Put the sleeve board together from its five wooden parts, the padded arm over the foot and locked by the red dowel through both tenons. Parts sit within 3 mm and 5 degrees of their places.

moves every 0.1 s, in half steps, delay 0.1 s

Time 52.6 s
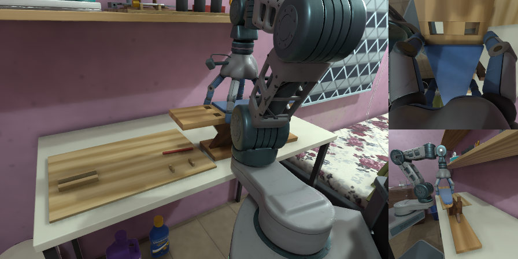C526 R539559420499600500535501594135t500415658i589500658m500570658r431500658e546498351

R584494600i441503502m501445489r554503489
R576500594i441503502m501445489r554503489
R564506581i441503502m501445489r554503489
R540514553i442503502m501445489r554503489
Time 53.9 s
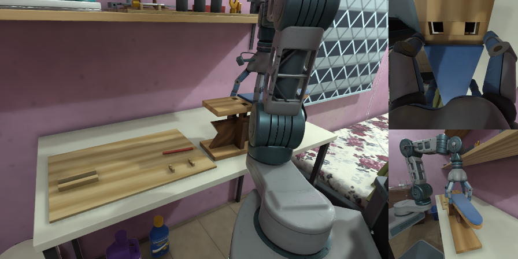C526 R559562445500600500535500594135t500415658i589500658m500570658r431500658e552492373

R500506500i442504502m502445489r554503489
R500506500i442504502m502445489r554504489
R500508500i442504502m502445489r554504489
R501508498i442504502m502445489r554504489
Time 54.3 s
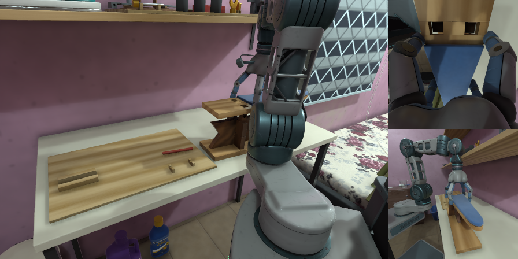C526 R559564445501600500534499594135t500415658i589500658m500570658r431500658e552492374

R500508500i442504502m502445489r554504489
R500508500i442504502m502445489r554504489
R498508499i442504502m502445489r554504489
R501508498i442504502m502445489r554504489
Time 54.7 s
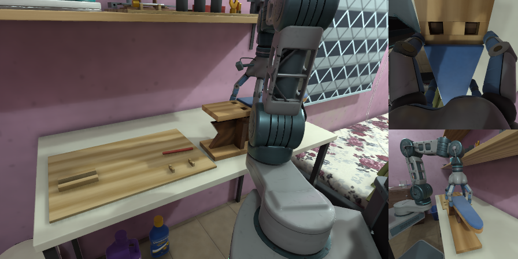C526 R559567445501600500534500594135t500415658i589500658m500570658r431500658e551492374

R500506500i442504502m502445489r554504489
R500506500t500534503i442504502m502445489r554504489
R500508500i442505502m502445489r554504489
R501508498i442505502m502445489r554504489
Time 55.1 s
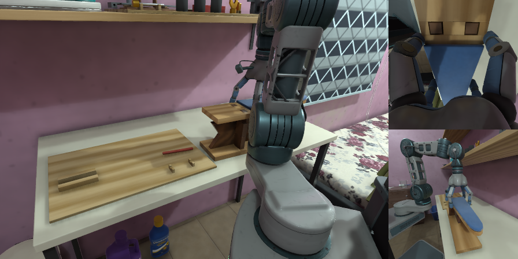C526 R559569445501600500534499594135t500415658i589500658m500570658r431500658e551492374

R500508500i442505502m502445489r554504489
R500508500i442505502m502445489r554504489
R500508500i443505502m502445489r554504489
R501508498i443505502m502445489r554504489
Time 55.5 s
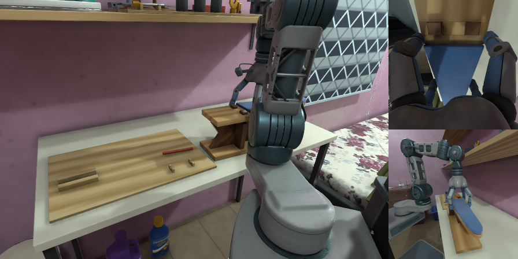C526 R559571445501600500534499594135t500415658i589500658m500570658r431500658e551492375

R500508500i443505502m502445489r554504489
R500508500i443505502m502445489r554504489
R500506500i443505502m502445489r554504489
Ri443505502m502445489r553504489
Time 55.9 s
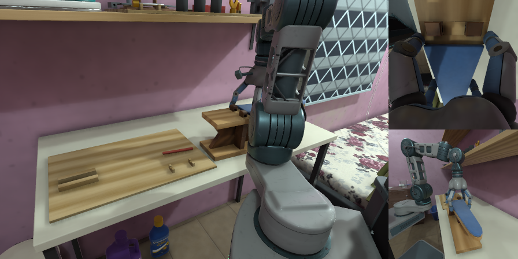C526 R559573445501600500534500594135t500415658i589500658m500570658r431500658e551492375

R501502498i443505502m502445489r553504489
Ri443505502m502445489r553504489
Ri443505502m502445489r553504489
R500502500t500525504i457504505m502457495r541503495
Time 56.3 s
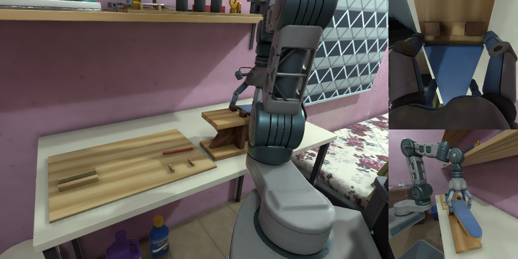C526 R559574445500600500534500594137t500414658i589500658m500571658r431500658e552492375

Rt500508502i486501504m501485501r514501501
Rt500499500i501500500m500501500r499500500
R498500499t500497500i503500500m500503500r497500500
R498498499t500496500i504500499m500504500r495500500
Rt500486495i514500493m500526497r473500497
R500494500t500484494i515500491m500529496r471500496
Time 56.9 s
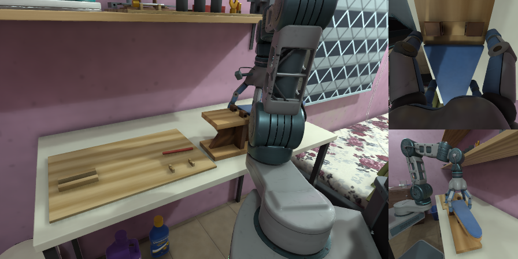C526 R559574445500600500534500594147t500409657i594500657m500575658r426500658e551492375

R500478500t500492497i508500495m500518497r481500497
R500462500t500503502i498500501m500504499r496500499
R500456500t500506503i492500505m500498501
R500458500i492500505
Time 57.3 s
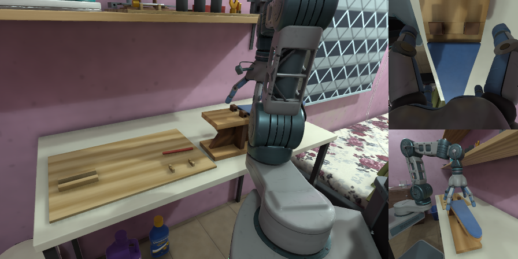C526 R559568445500600500534499594160t500400655i603500652m500598655r403500655e551492374

R500474500t500502501m500499500
Rm500499500
hold
hold
R485490494t500507502i494500502m500494502r505500502
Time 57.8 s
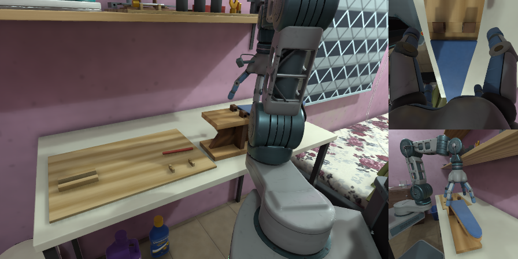C526 R559564445500600500534500594160t500403656i597500656m500596656r404500656e551492374

R465480485t500514502i488500502m500488502r511500502
R440480473500502500500t500511501m500490501
R420486464t500511499i488500500m500488500r513500500
R407492459t500510500i489500500m500489500r511500500
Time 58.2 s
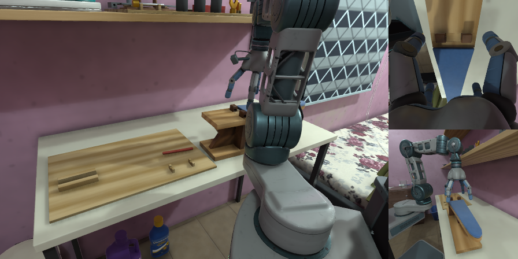C526 R552561442500600500535499594152t500416658i587500658m500587658r413500658e549492370

R402494455499500502500t500511500i489500500m500488500r511500500
R402498455t500512500i489500500m500489500r511500500
R404500455t500511500i489500500m500489500r511500500
R404506455t500511500i489500500m500489500r511500500
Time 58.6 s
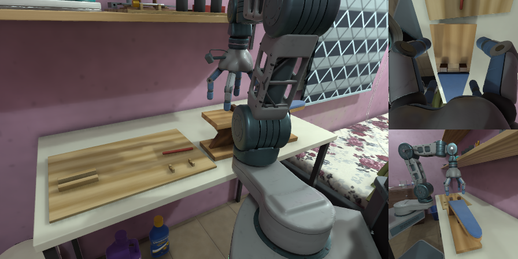C526 R532559433500600501535499594125t500429658i573500658m500573658r426500658e544494361

R403512457t500511500i489500500m500489500r511500500e488502487
R403520462t500511500i489500500m500489500r511500500
R406530467499502502500t500512500i489500500m500489500r511500500
R410546473t500512500i489500500m500488500r512500500
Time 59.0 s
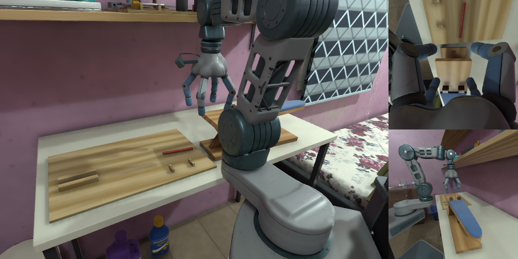C526 R508563423500600500535500594094t500445658i559500658m500559658r441500658e539494358

R415560481499504502500t500512500i488500500m500488500r512500500
R426574492499506502500t500513500i488500500m500488500r512500500
R438584500499506502500t500513500i487500500m500487500r513500500
R453590506501506503500t500513500i487500500m500487500r513500500
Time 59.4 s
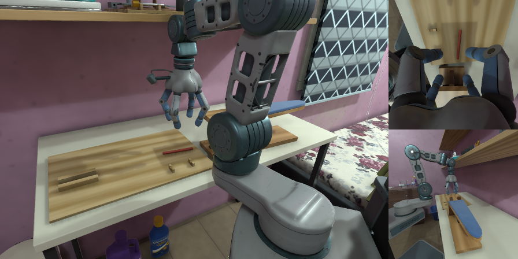C526 R493574419500600500538500592068t500459658i547500658m500546658r453500658e533492362

R464588510502506501500t500513500i487500500m500487500r513500500
R478572509t500506500i486500500m500487500r513500500
R489552507501502503500t500506499i487500499m500488499r513500499
R499528504t500509496i488500495m500488495r512500495
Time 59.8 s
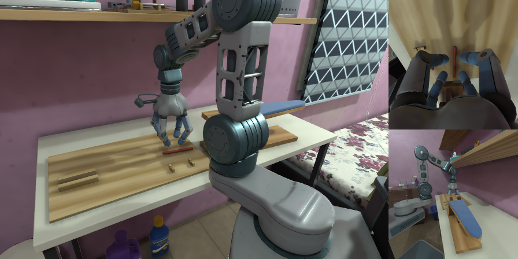C526 R484593420501600500542500591035t500474658i529500658m500529658r471500658e522492372

Rt500503500i495500500m500495500r505500500
Rt500506497i489500495m500489495r511500495
Rt500498502i501500502m500501502r499500502
Rt500504499i494500498m500494498r506500498
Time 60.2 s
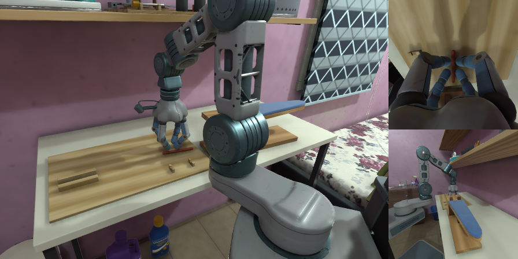C526 R484595420500600500542500591020t500480656i519500656m500520656r480500656e522492372

Rt500496501i505500502m500505502r495500502
R500508500t500495501i506500502m500506502r494500502
R502522501i507500502
R502530501t500497501
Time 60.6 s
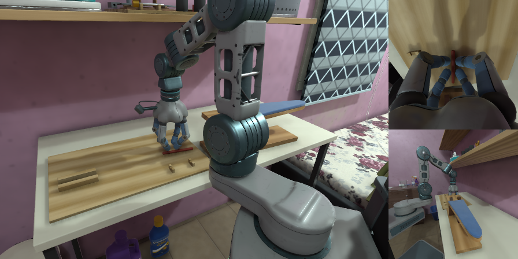C526 R484597420500600500542500591025t500477657i522500657m500522657r478500657e521492373

R500530500
R500520500
R500510500
hold
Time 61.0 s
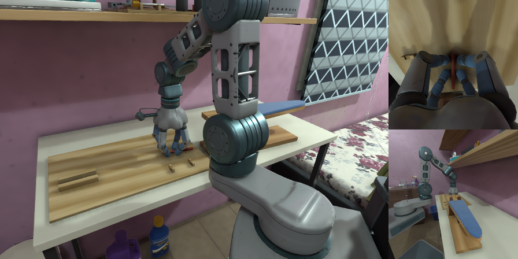C526 R484602421500600500542500591029t500476657i524500657m500524657r476500657e519492376

Rm500501500
hold
Rt500511500i489500500m500490500r510500500
Rt500511495i483500492m500483492r516500492
Rt500522488i467500480m500467480r533500480
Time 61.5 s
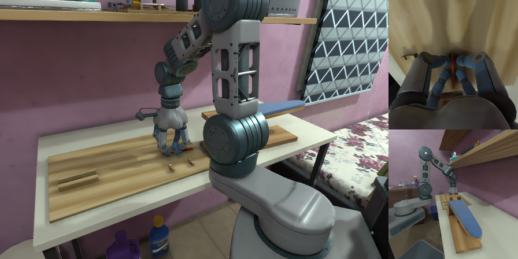C526 R484602421500600500542500591019t500481657i519500657m500519657r481500657e519492376

Rt500523485i465500475m500465475r535500475
Rt500518489i472500480m500471480r529500480
Rt500519489i471500480r530500479
R500494500i471500478m500470478r530500478
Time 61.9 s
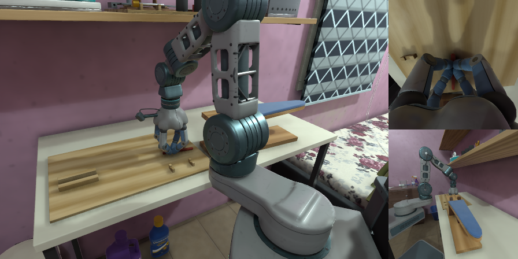C526 R484602421500600500542500591005t500488654i511500654m500512654r488500654e519493376

R500484500t500519488i470500477m500469477r531500477
R500476500t500520487i469500476m500469476r532500476
R500474500i468500475m500468475r533500475
R500480500t500521486i467500474m500467474r534500474
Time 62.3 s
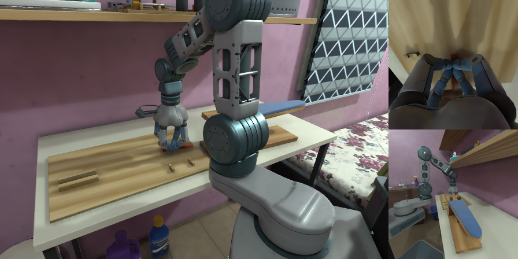C526 R484599421500600500542500591004t500488654i511500654m500511654r488500654e520492374

R500490500i466500473m500466473r534500473
Rt500522485i466500472m500465472r535500472
hold
hold
R505472491500492500500
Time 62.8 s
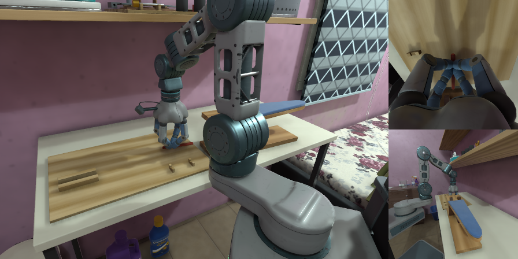C526 R484597421500600500542500591004t500488654i511500654m500511654r488500654e521492373

R511442481500480500500
R525418467500462500500
R540408457498444499500e575508436
R556410453499432497500e587518439
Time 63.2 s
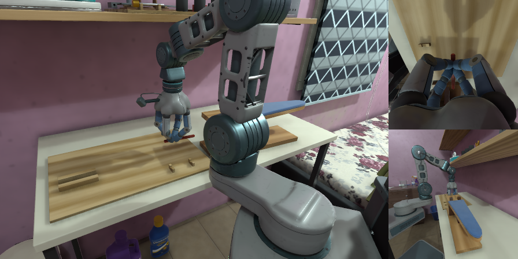C526 R487586417499600500528500596004t500488654i511500654m500511654r488500654e528492365

R572418456499428497500
R586430464498426499500
R596440472498426499500
R608454479499426497500
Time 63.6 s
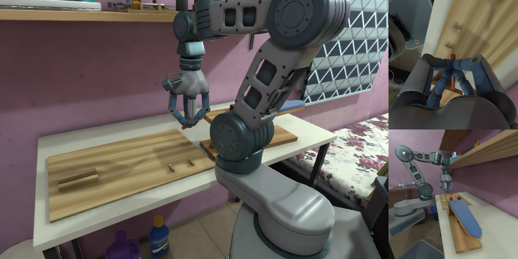C526 R501568408499600501477499597004t500488654i511500654m500511654r488500654e547497352

R611464484499430497500
R595478491497444497500e579522493
R577488495497458497500e590510517
R568494495498464499500e577510512
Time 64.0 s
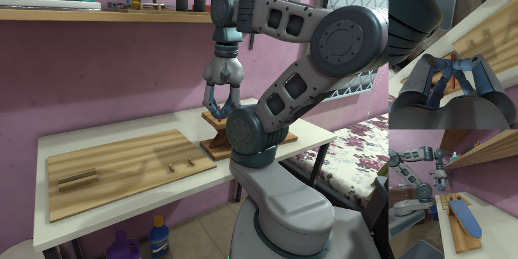C526 R523560404499600501434499575004t500488654i511500654m500511654r488500654e564505345

R572496495498464499500e557512491
R592506498498458499500e553512477
R607518504500456500500e552508468
R600532507500464500500e519504460
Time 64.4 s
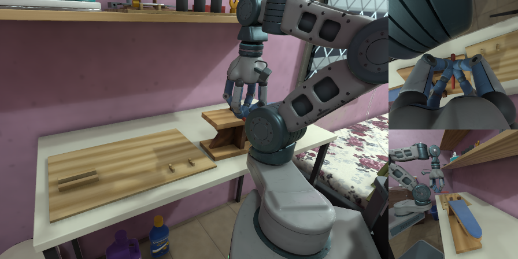C526 R539560404500600500415500553004t500488654i511500654m500511654r488500654e580508345

R572538514498476499500e481488465
R533536521498488499500e477482493
R507526522e494486515
R497514514
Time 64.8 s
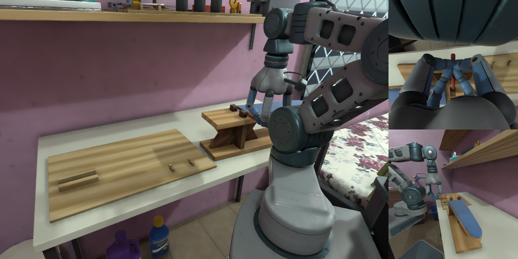C526 R555567407499600499407500536004t500488654i511500654m500511654r488500654e580506340

hold
hold
hold
hold
